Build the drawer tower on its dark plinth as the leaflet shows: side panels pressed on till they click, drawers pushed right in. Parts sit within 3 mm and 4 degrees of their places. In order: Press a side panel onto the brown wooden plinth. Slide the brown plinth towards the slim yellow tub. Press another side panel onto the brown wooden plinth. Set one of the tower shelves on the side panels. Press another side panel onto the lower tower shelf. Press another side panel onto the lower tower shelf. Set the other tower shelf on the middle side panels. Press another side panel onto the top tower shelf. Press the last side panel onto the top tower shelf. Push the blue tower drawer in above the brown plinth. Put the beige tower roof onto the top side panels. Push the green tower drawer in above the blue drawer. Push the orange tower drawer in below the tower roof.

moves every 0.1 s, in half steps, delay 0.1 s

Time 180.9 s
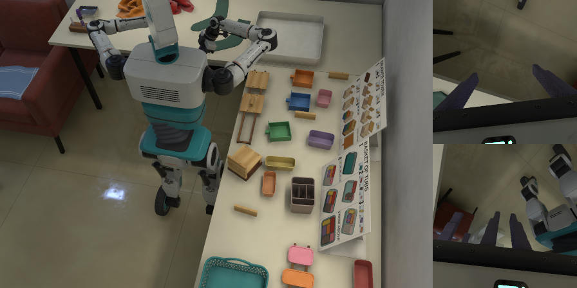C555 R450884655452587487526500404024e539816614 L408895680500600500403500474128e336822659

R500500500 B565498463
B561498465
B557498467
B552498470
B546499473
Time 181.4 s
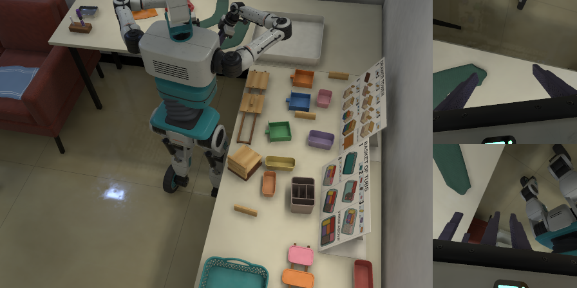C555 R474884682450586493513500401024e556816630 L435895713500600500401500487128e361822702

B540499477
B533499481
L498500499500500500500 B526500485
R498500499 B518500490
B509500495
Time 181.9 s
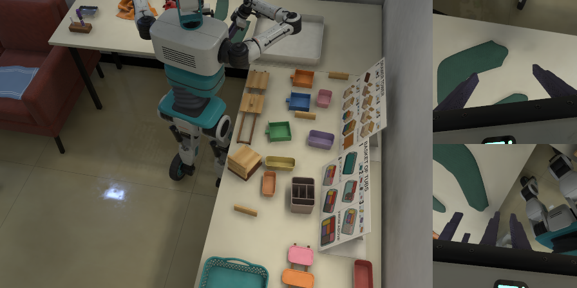C555 R487884695450586497507500400024e566816637 L451895728499600500400499494128e376822722

hold
hold
L498498499
hold
hold
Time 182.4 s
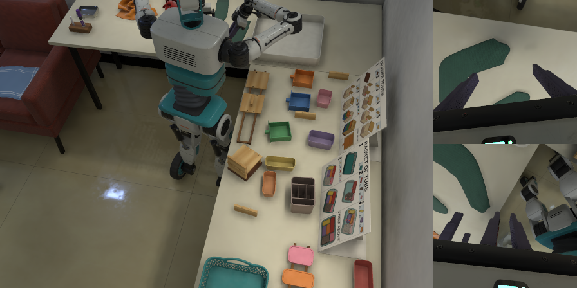C555 R487884695450587497506500400024e566816638 L451895728500600500400500494128e376822722

L500500500
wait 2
R519502493499500497500
R543506486499502494500
R577510475498504492500
R606512465497506491500
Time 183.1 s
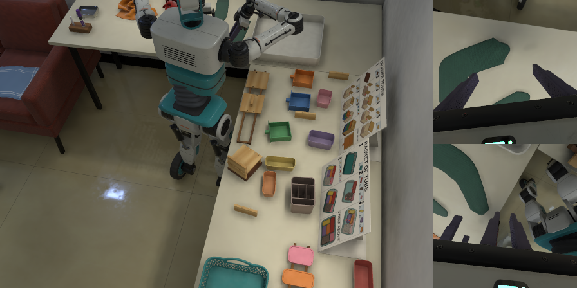C555 R494885693452588497505500400024e570815632 L451895729500600500400500494128e376822722

R621514461498506489500
R625516459497506486500e532494428
R626514457497506486500e525488430
R627514458497506486500
R626514460497506486500
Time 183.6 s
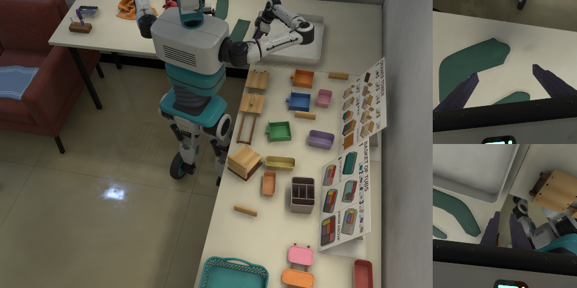C555 R528889682462593498499498400024e578814611 L451895728500600500400500494128e376822722

R626516460497506486500
R626516460497506486500
R627514458497506486500e505496453
R626514460497506486500
R626514460498506484500
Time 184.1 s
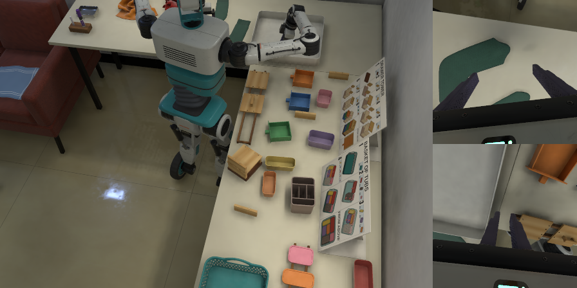C555 R564893670474597499492497400024e581815596 L451895728500600500400500494128e376822722

R626516457498506484500
R626514460499508487500
R626514460499508487500
R626514460498506484500e499498494
R626514460498506484500
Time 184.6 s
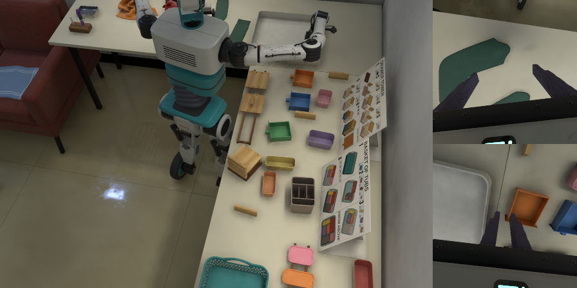C555 R599897658485599499485497401024e581816591 L451895729500600500400500494128e376822722

R625512462500508486500
R622516462500508486500
R615516466500506486500
R586514476501504488500
R555512487501502491500
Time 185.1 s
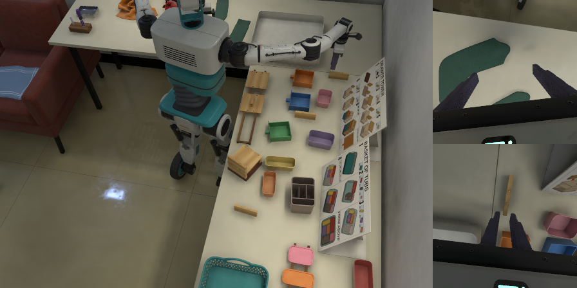C555 R632901647497600499478499402024e581819597 L451895728500600500400500494128e376822722

R527506496
hold
hold
hold
R499514502
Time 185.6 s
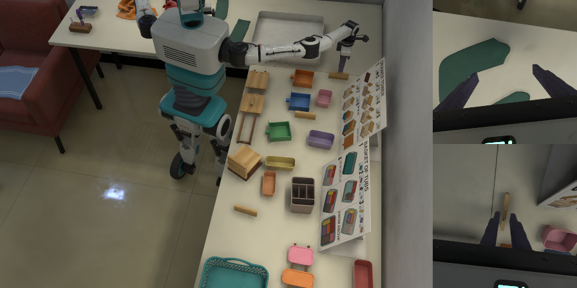C555 R637902646500600500478500402024e580820598 L451895728500600500400500494128e376822722

R499530502
R498546503
R497556501
R500548500
R500532500
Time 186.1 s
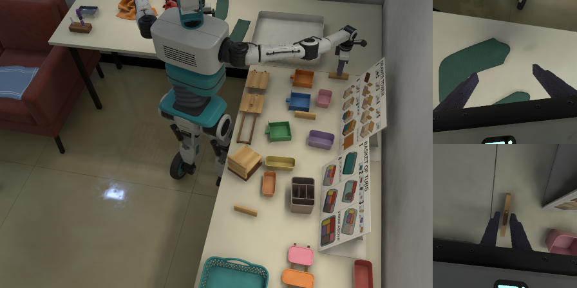C555 R636913646500600500478499402024e580825602 L451895729500600500400500494128e376822722

R500514500501500498500
hold
hold
R500500500500500500476
hold
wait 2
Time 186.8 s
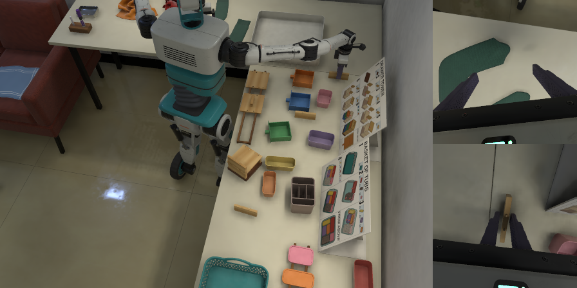C555 R636916646500600500478500402024e580826601 L451895728500600500400500494128e376822722

hold
hold
hold
hold
R500484500 L500500507500492500500
R500462500 L502502518500482500500
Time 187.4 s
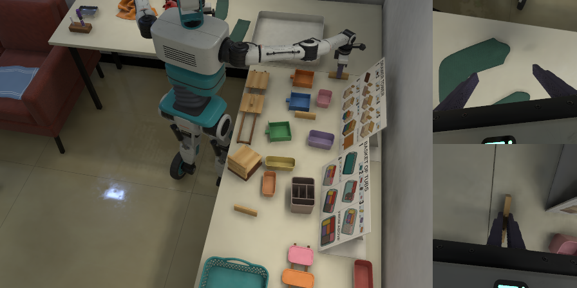C555 R636914646500600500478500402010e580825601 L451895729500600500400500492128e376822722

R500428500 L502504533500468500500
R496404502e505452479 L502506547500454500500
R476400508499496502500 L502508554500446500500
R450414517499490502500 L505510557501444498500
R423448528499484502500 L503510555503444499500
